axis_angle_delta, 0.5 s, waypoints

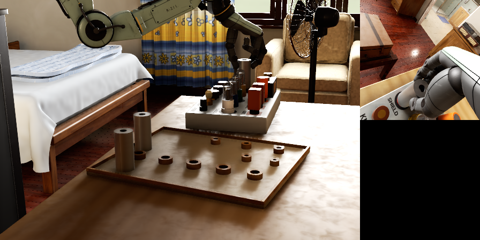R 608 349 138, 0 2 -100, 83 55 1, 32, tips 19 30 148, 30 82 150, 7 82 150, -13 52 67. Camera 911 -1252 433, -29 91 -28, 95 30 -2

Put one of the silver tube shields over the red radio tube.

position: 0.0 0.0 -1.2; rotation: 0.39 -0.90 -0.20 0.2; gripper: 1.8; thumb: 0.1 1.8 -0.5; index: -0.1 -1.0 -0.2; middle: 0.0 -0.9 -0.3; ring: 0.0 0.0 0.0
